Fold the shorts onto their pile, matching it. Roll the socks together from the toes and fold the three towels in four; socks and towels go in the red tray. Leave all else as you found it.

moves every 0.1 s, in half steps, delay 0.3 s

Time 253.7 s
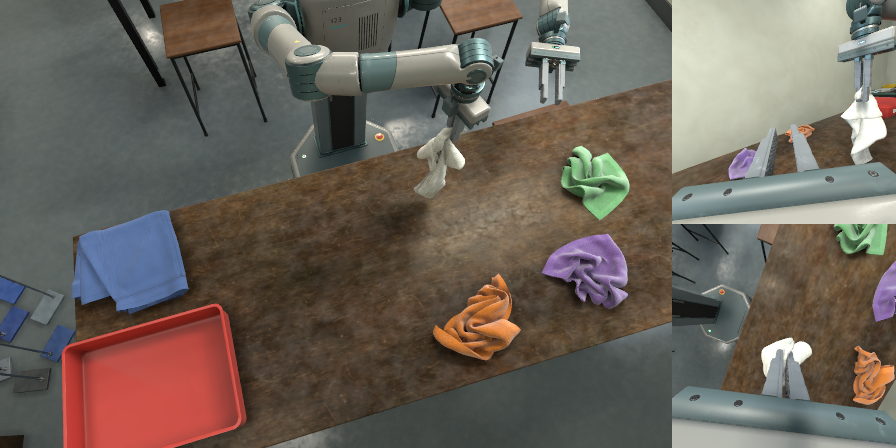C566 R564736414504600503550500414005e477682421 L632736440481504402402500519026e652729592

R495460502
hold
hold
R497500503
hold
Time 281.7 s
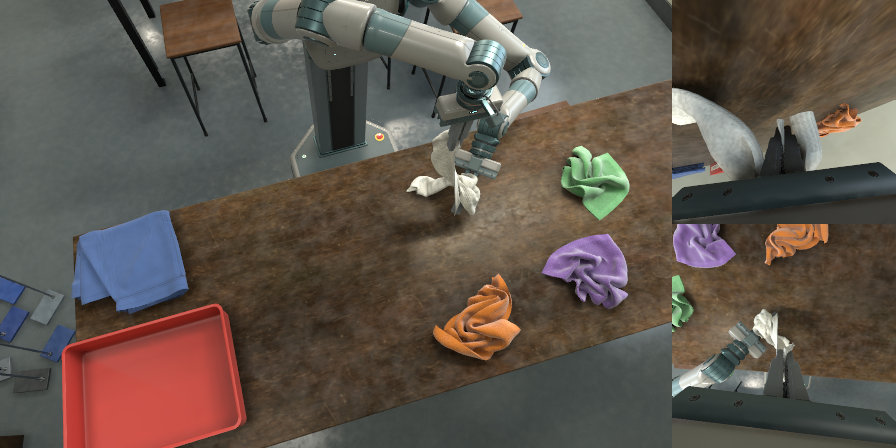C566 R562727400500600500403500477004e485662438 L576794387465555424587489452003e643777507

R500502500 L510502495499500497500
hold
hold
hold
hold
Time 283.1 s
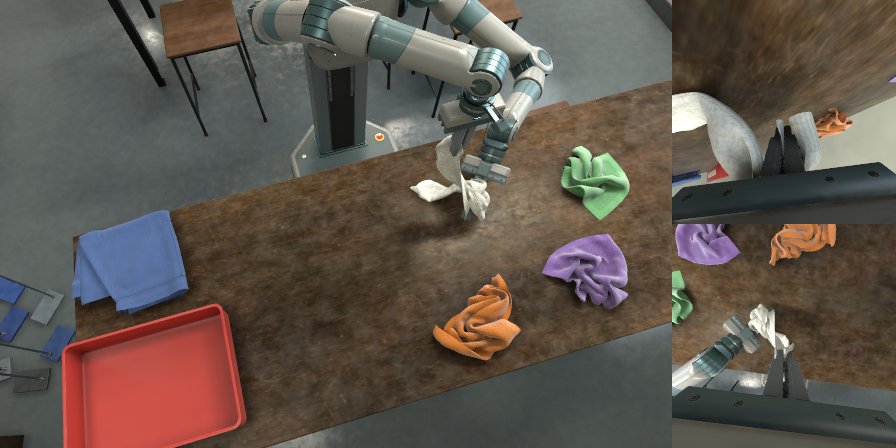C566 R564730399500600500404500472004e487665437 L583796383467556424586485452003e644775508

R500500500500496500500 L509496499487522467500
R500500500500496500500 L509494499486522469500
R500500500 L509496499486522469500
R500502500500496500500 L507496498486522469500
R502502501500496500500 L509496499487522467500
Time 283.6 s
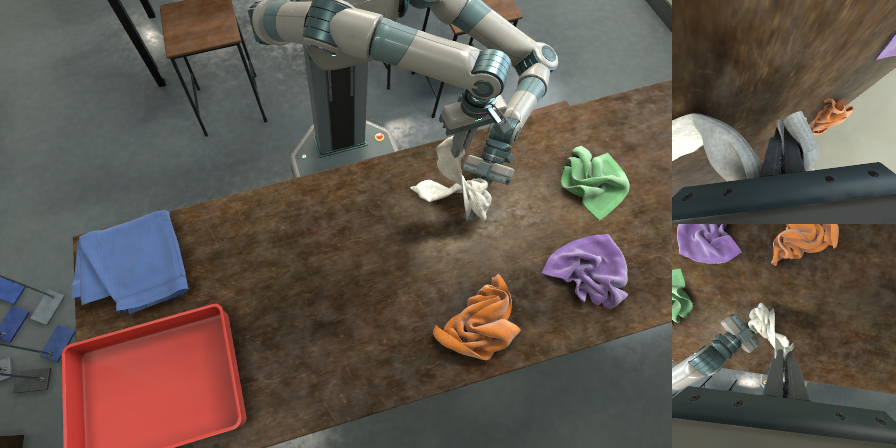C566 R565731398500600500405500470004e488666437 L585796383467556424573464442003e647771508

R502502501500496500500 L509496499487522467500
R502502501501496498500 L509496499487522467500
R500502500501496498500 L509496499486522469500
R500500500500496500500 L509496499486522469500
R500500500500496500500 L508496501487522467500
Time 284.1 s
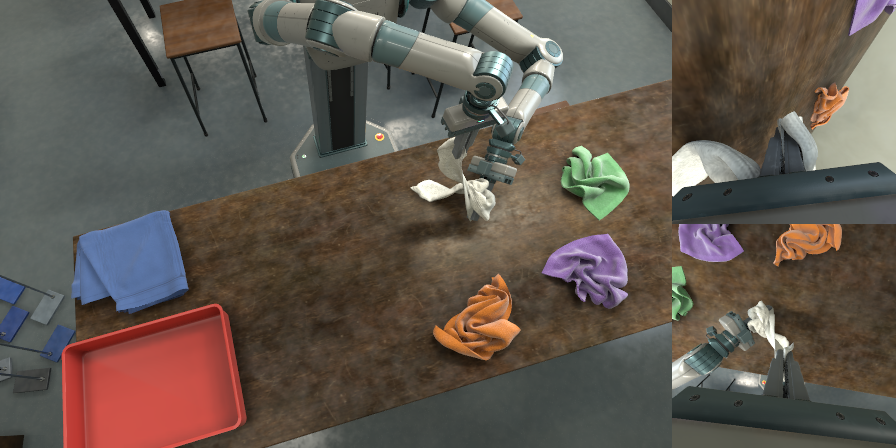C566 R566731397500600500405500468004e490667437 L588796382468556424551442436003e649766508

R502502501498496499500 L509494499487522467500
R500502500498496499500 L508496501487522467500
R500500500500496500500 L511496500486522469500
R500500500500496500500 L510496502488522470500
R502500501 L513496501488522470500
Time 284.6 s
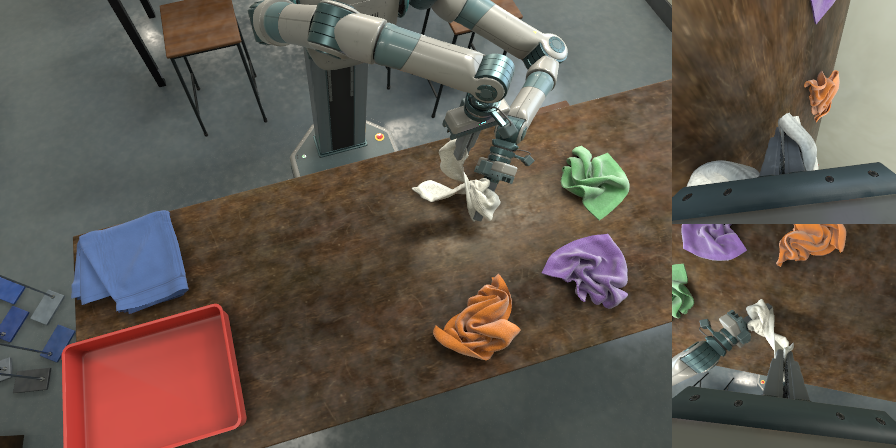C566 R567732397500600500406500465004e490668437 L590795382469556423523426437003e650762509

R502502501500496500500 L513498501489520468500e507476498
L513496501489520468500
R500502500500496500500 L513496501489520468500
R500500500 L513496501488522470500
R502500501500496500500 L510496502488522470500
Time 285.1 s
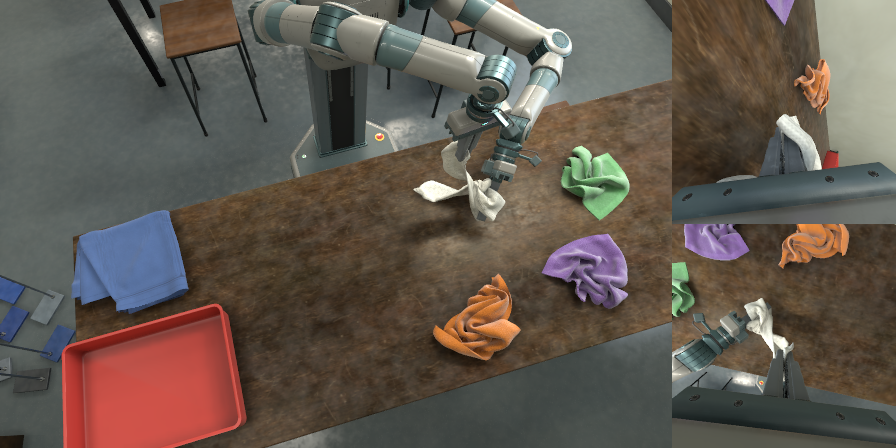C566 R568733397500600500407500463004e492670437 L593795381469556423496419442003e652758509

R502500501 L510496502488522470500
R502500501500496500500 L510496502489522468500
R501500503 L513496501489520468500
R501500503500496500500 L513496501487520467500
R501500503 L513496501486522469500
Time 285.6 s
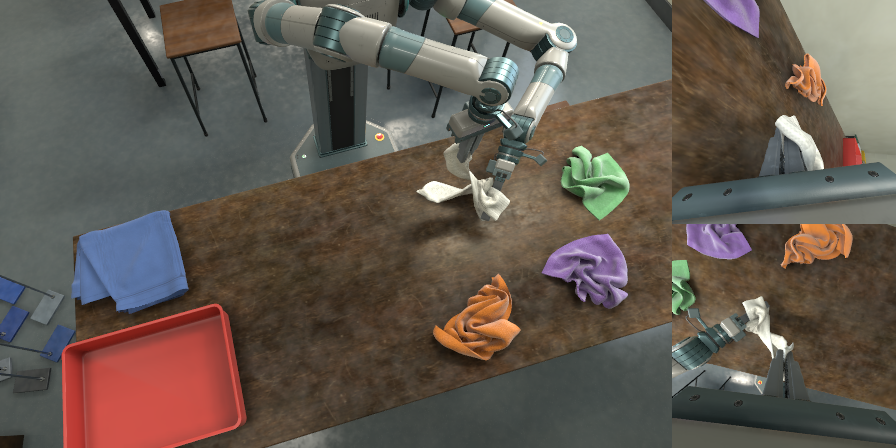C566 R569734396500600500408500460004e493671437 L597794381470556423465418454003e654754510

R502502501501496498500e510522491 L513498501488522470500
R500502500501496498500e506522490 L513496501488522470500
R500502500500496500500e511522494 L511496500489520468500
R500500500500496500500 L510496502489520468500
R501498503 L510496502488520470500
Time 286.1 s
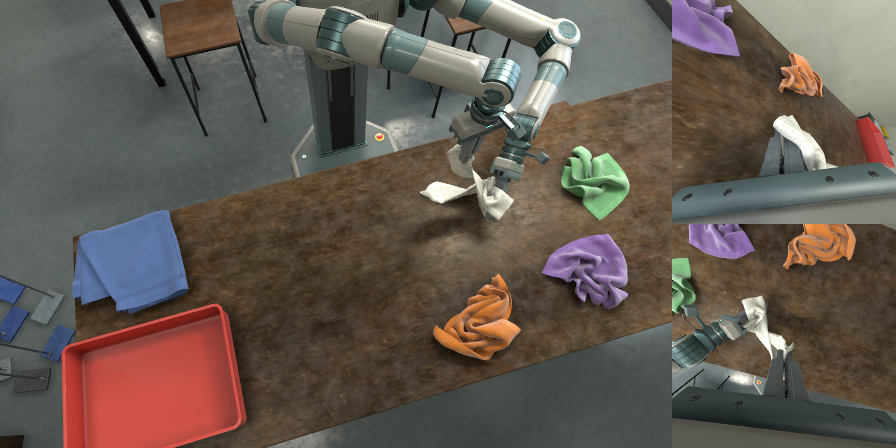C566 R570734396500600500409500458004e495672436 L600794381471556422439427470003e655750511

R499498502 L507498503493514480500
L504498501495508490500
hold
L497498501
hold
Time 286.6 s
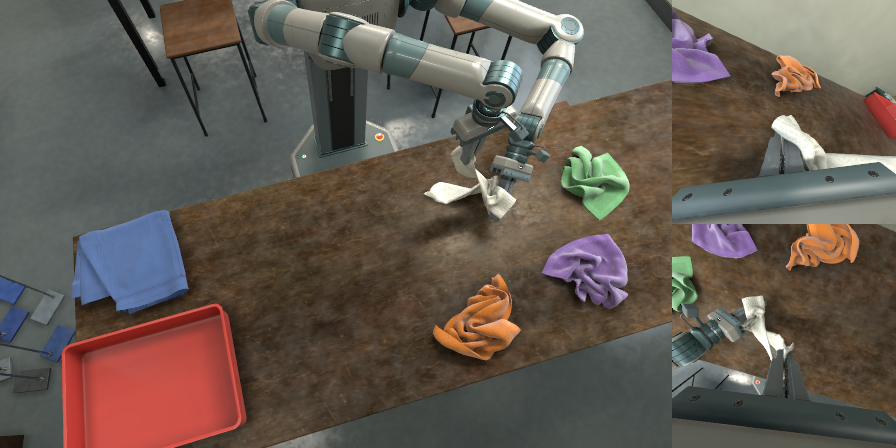C566 R571735395500600500410500456004e495674436 L603794381472556422421440486003e656747511

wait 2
R491486507500494500500 L499482504492504493500
R486474509500488500500 L502466505484508485500
R483466511500484500500 L504454506479510481500
R482464512500484500500 L503452508477512481500
R482466512500484500500 L503452508477512481500
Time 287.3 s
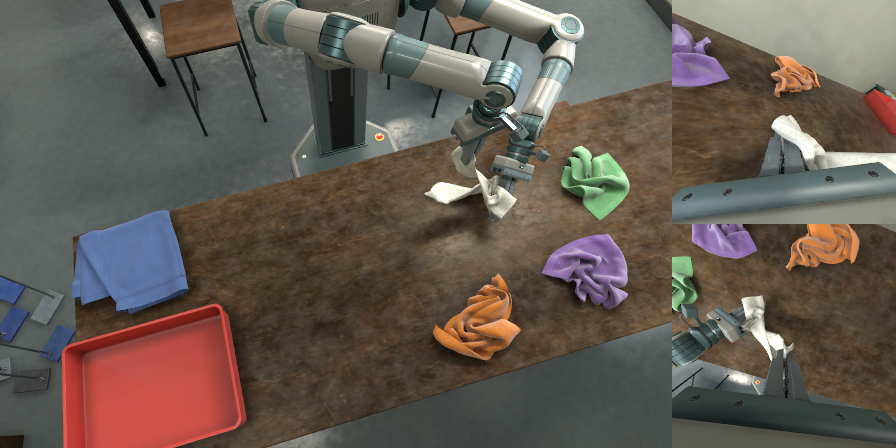C566 R571735395500600500410500456004e495674436 L603793381472555422419442488003e656747512

R482466512500484500500 L504454506476512480500
R483466511502482501500 L504454506476512480500
R483464511502482501500 L504454506476512480500
R482466512502484501500 L503452508477512482500
R482466512500484500500 L503452508477512481500
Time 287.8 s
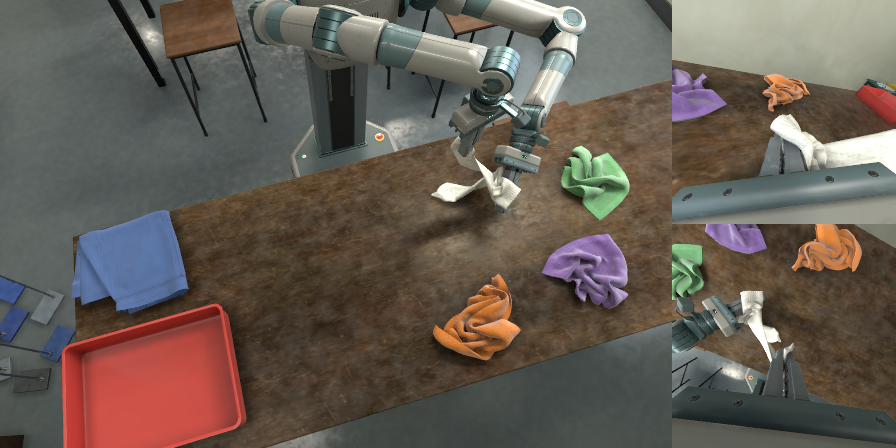C566 R569728397500600499416500446004e492670436 L605784382473547416412452502003e658745517

R482466512500484500500 L503452508477512481500
R482464512500484500500 L503454508476512480500
R480464512500484500500 L503454508476514480500
R481466510502484501500 L503458508477512481500
R486476508 L504470506484508487500
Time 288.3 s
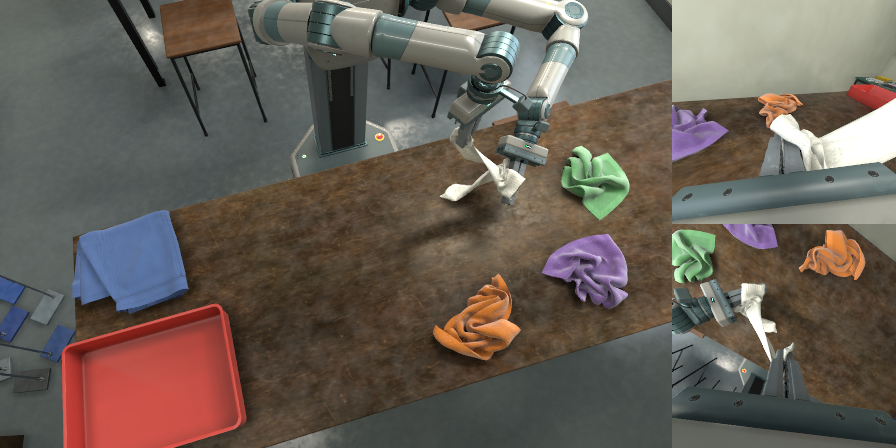C566 R566721399500600500424500435004e489666437 L606773384471535411407469519003e659743522

L500486504
R492494503500498500500
hold
hold
hold
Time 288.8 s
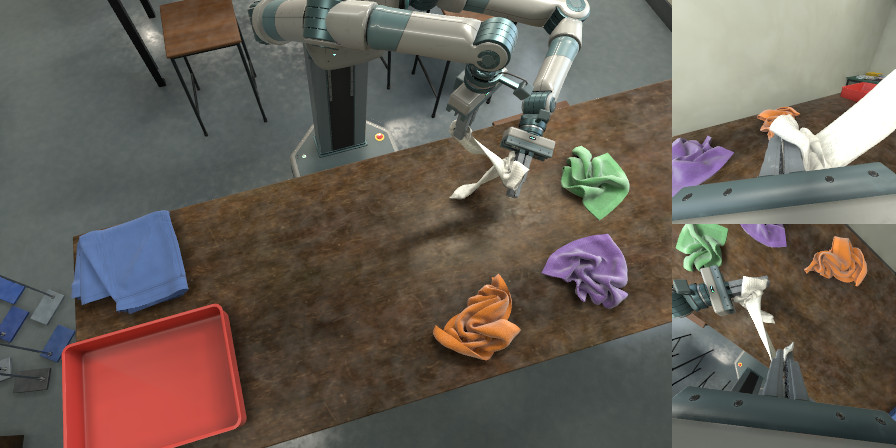C566 R563715401500600500430500428004e487664438 L607765385468526409406483529003e660741525

hold
hold
R492520488501490503500
R489544472501480503500
R487562463500474500500
R488568459500472500500
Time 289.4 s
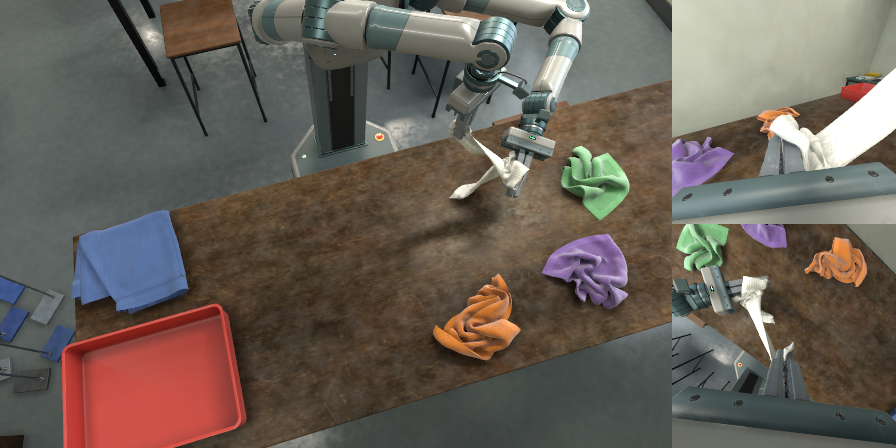C566 R563715401501600500431500428004e487664438 L607765385468526409406483529003e660741525

R487568461500472500500
R489568462500472500500
R489568462500472500500
R489568462500472500500
R489568462498472499500e505544476
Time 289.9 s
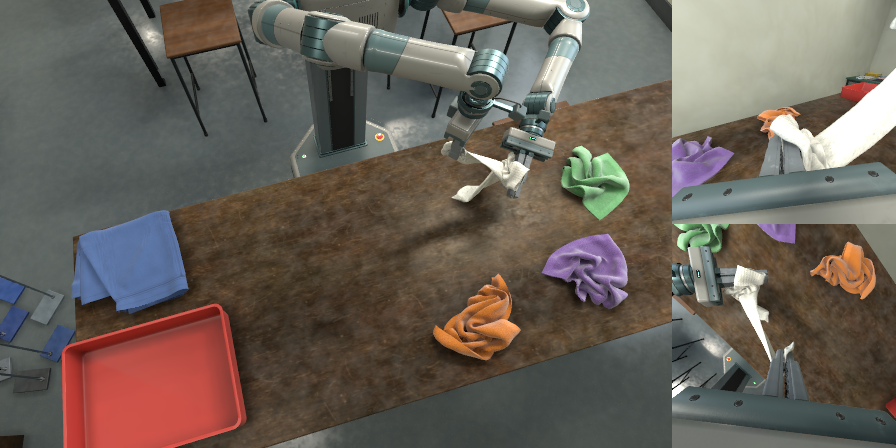C566 R562728393500600500445500417004e486671432 L607765385468526409406483529003e660742525

R489568462498472499500e506544479
R488566463498472499500
R488566463500472500500
R494564472500472500500
R501562481500472500500
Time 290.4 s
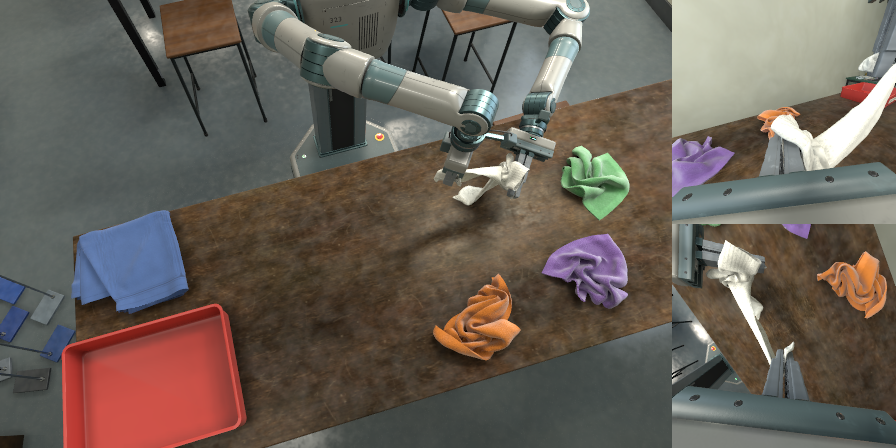C566 R560744384500600500464500407004e485680425 L607765385468526409406483529003e660741525

R506560490498472499500
R507560492498472499500
R507560492498472499500
R505560491500472500500
R508560490500472500500
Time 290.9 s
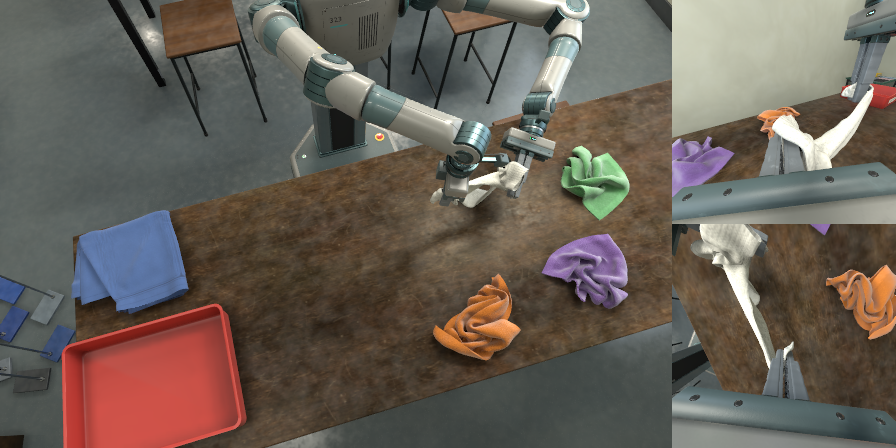C566 R560759378500600500485500401004e486690421 L607765385468526409406483529003e660741526

R507556492500474500512
R504538495498482499500
hold
R496500500
R495496502500500500517
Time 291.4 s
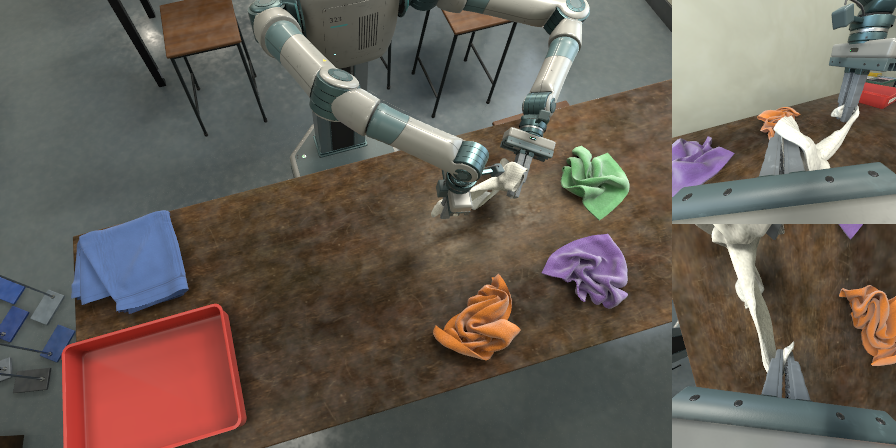C566 R563773375500600500507500400016e489700420 L607765385468526409406483529003e660741526

R495496502
R496498500500500500517
R496496500
R489494500500498500500
R462484505500492500500
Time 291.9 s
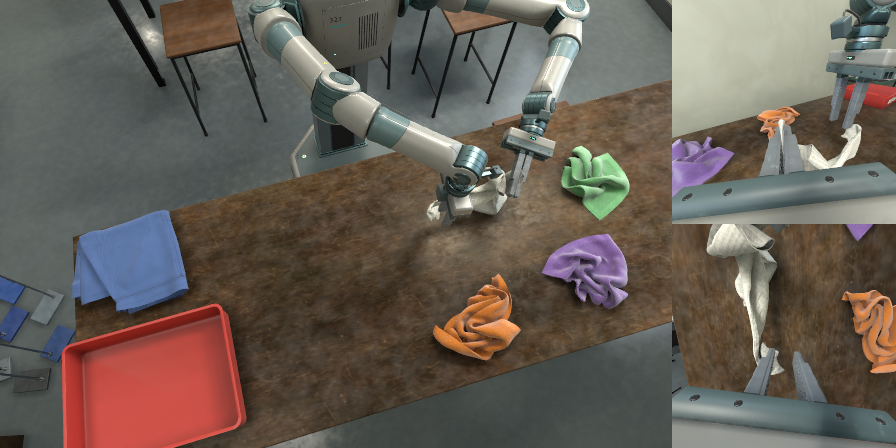C566 R563775375500600500511500401033e490701419 L607765385467526409406483529003e660741526

R431476508501484498500
R407468507501478498500e401454473
R398466508501476498500e400456476
R400468509500476500500e403462484
R402468509502476501500e406470487
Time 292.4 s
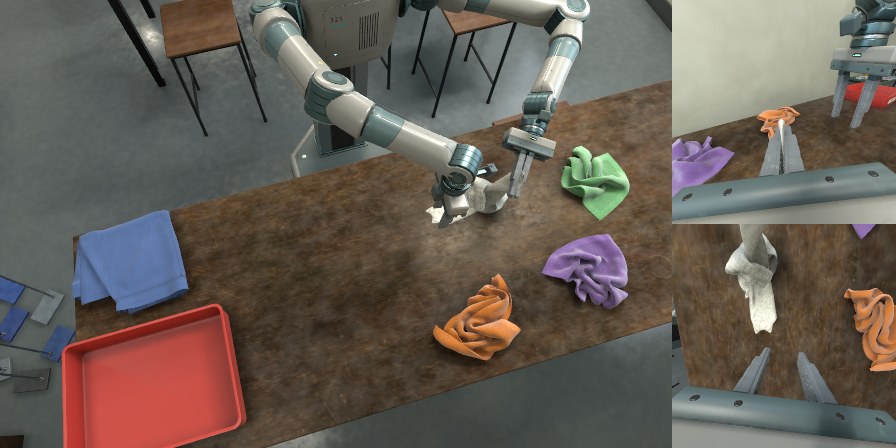C566 R558773375500600500515500401050e483698417 L608765385467526409406483529003e660741525

R404468510502476501500
R402466509502476501500
R402468509500478500500
R401468507500478500500
R403468508502476501500
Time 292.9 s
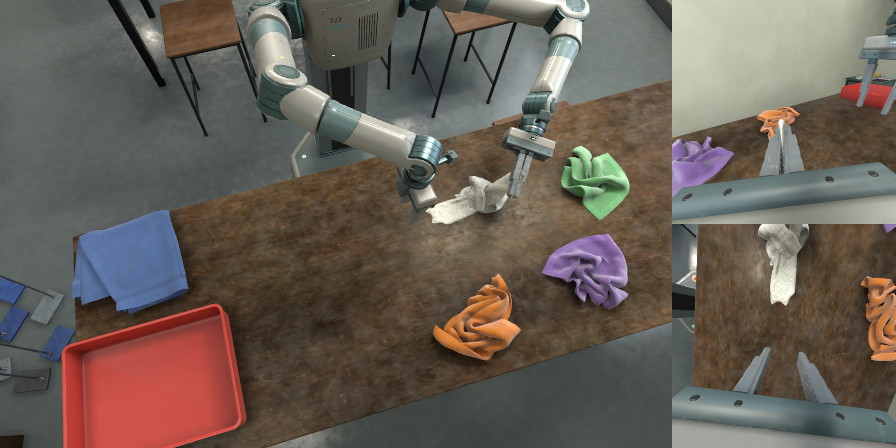C566 R536766376501600500534500406050e458688413 L607765385467526409406483529003e660741526

R403468508502476501500
R403466508501476503500e418486511
R407468507499478502500e424486514
R435478507
R468490505502492501500
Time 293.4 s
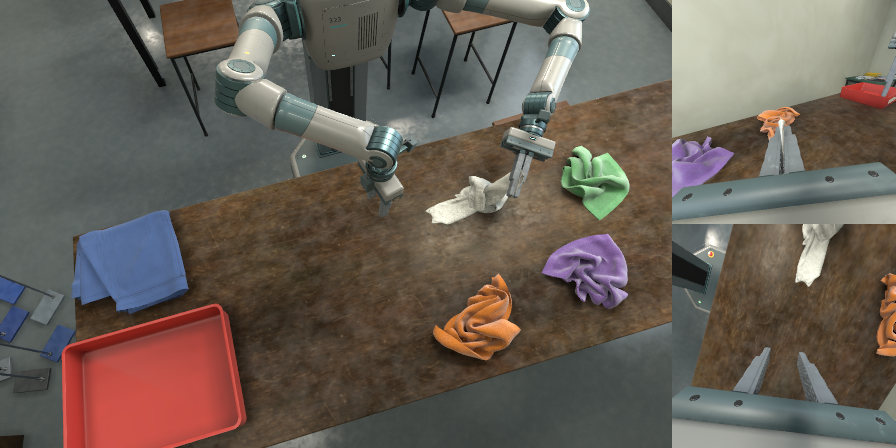C566 R514759377501600500550499414050e436683413 L607765385467526409406483529003e660741526

R490498503502498501500
hold
hold
hold
R475500510500498500500 L491474507501502498500
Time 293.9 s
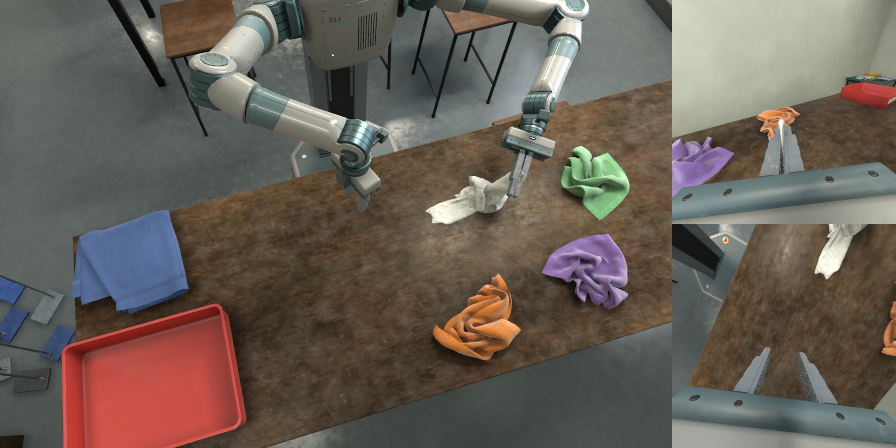C566 R502755378500600500559500419050e425681415 L607765385468526409406483529003e660741526

R453502516500496500500 L485454511499504497500
R437502519 L482440514
R433502519500496500500 L478438517499504497500e504460501
R435502520500494500500 L481438516499504497500
R436504522500494500500 L483438517499504497500
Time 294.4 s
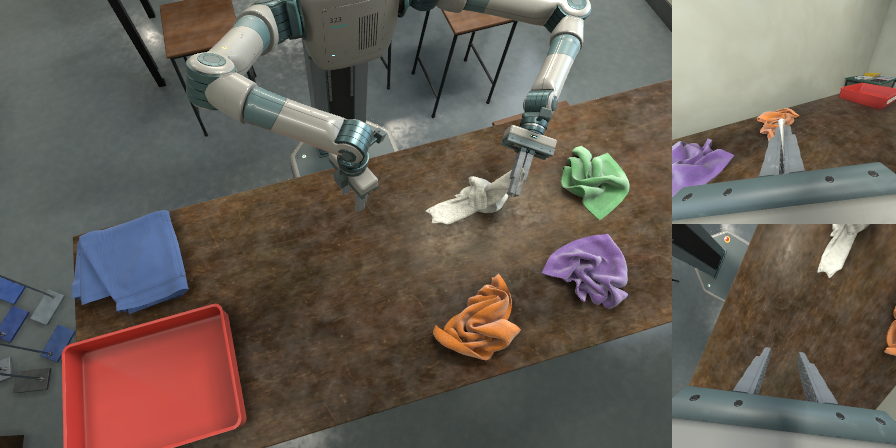C566 R499756379500600500560500420050e421681416 L607762385467526409406483530003e660739526

R436504522500494500500 L483440517499504497500
R435504520e443506519 L483438517499504497500
R435504520500496500500e445506520 L481438516499504497500
R435504520500496500500e447508520 L481438516499504497500
R436504520502494501500 L482436514499504497500
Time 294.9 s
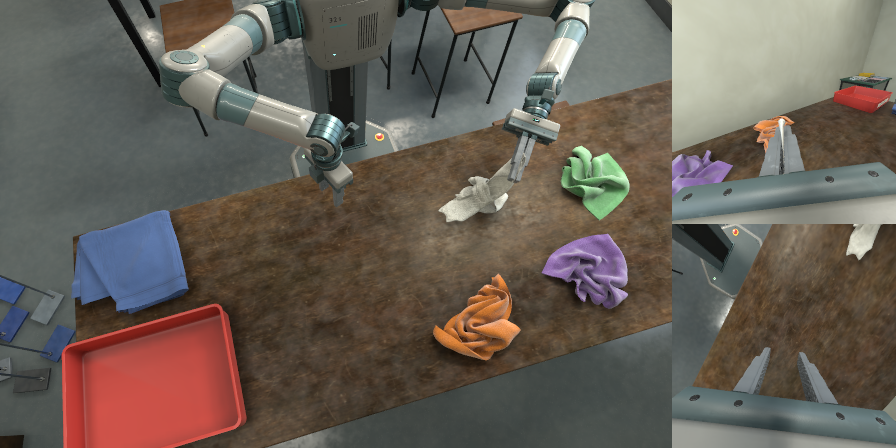C566 R484756383500600500563500422050e407683419 L603748389465526410407485532003e661731528

R436504520502494501500 L483438515499506497500
R436504520500494500500 L483436515499506497500
R435504520500496500500 L483438517499504497500
R434502522500496500500 L481436516499504497500
R436502522502494501500 L481438516499504497500e498474495
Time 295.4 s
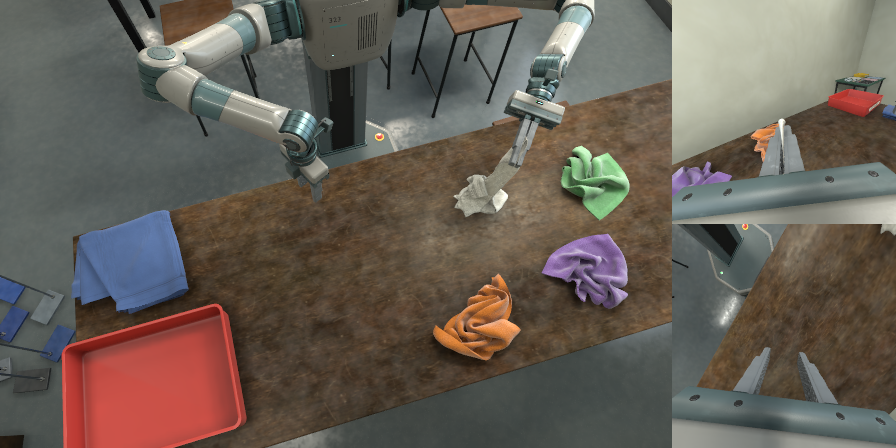C566 R470758387500600500566500425050e393685424 L600735392463526411407487535003e662725529

R436504520 L483438517499504497500e497470497
R436504520500494500500e452514531 L483438517499504497500
R436504520 L485438516499504497500
R436502520500494500500 L483436515499504497500
R436504520 L485438518499504497500
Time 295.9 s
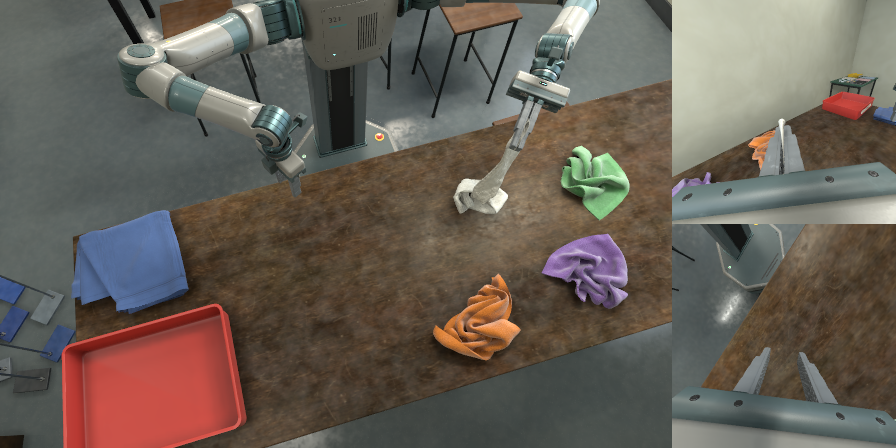C566 R456759391500600500569500428050e380689431 L596721395460526412408489538003e661719529

R441504520499496502500 L483442515499504497500
R458502514499496502500 L489460511
L493480506
hold
hold
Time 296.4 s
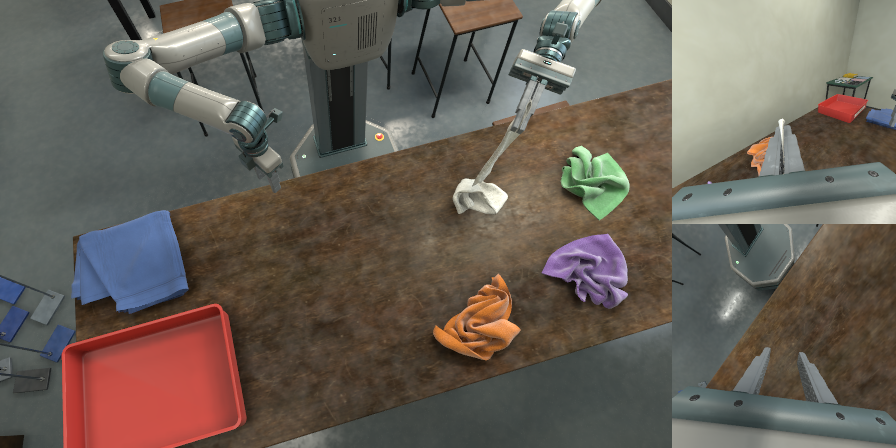C566 R442760396501600500571499430050e368694439 L593707398458526413409491541003e661714528

hold
R499498504
L498496506
hold
R501498503
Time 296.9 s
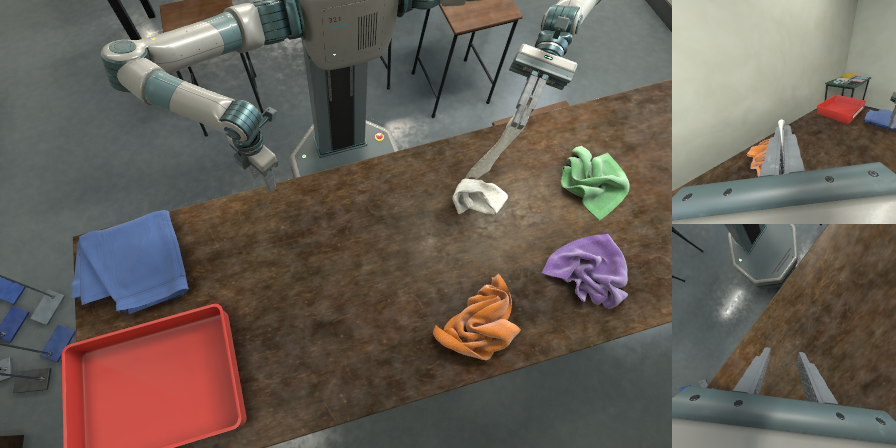C566 R439760396500600500572500431050e366695440 L593705399458526413409492541003e661713528

R501498503
hold
hold
hold
hold
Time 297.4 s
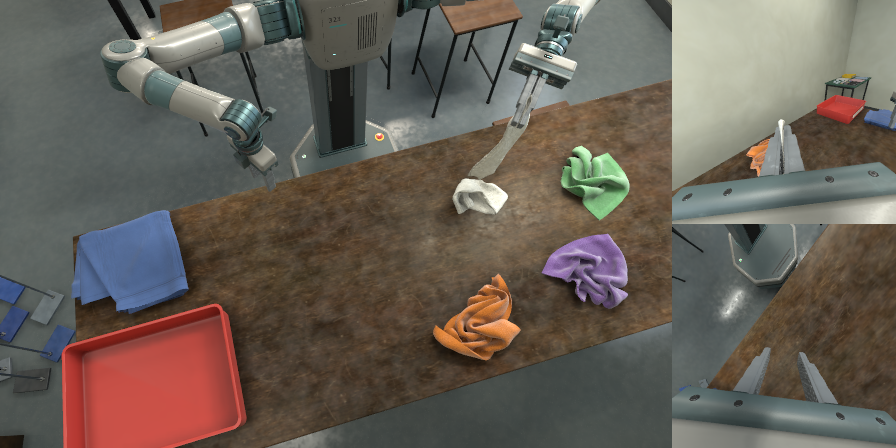C566 R439760396500600500572500431050e366695440 L592705399458526413409492541003e661713528

hold
hold
hold
hold
hold
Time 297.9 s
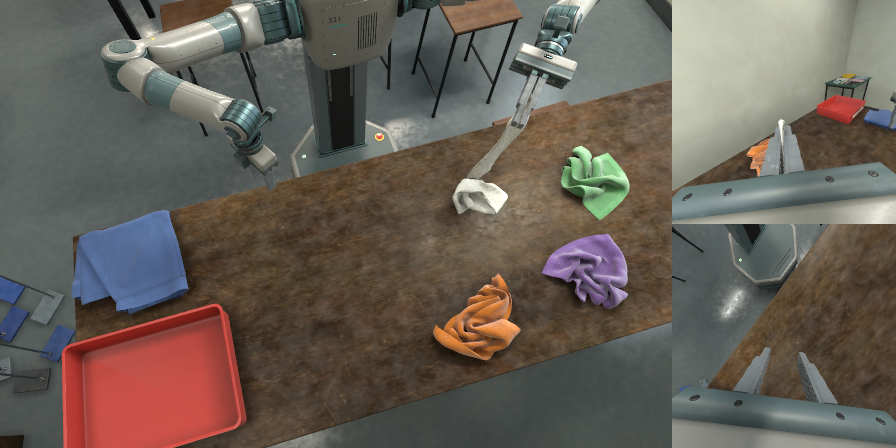C566 R439760396500600500572500431050e366695440 L592705399458526413409492541003e661713528

hold
hold
hold
hold
hold
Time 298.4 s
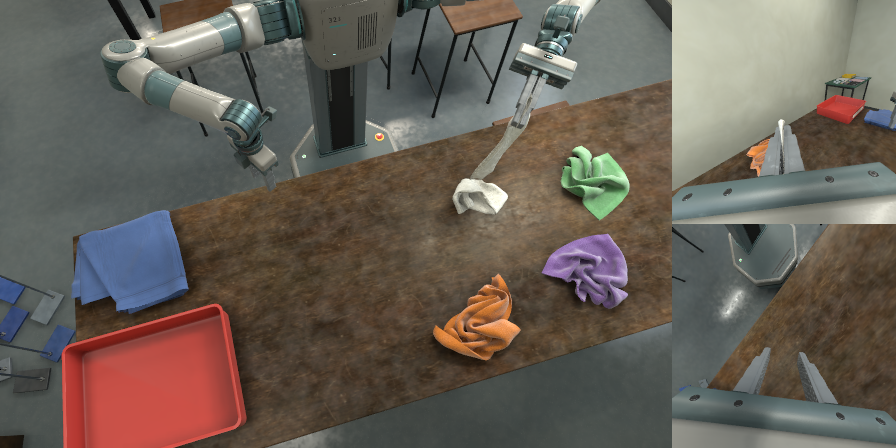C566 R439760396500600500572500431050e366695440 L592705399458526413409492541003e661713528

hold
hold
hold
hold
hold
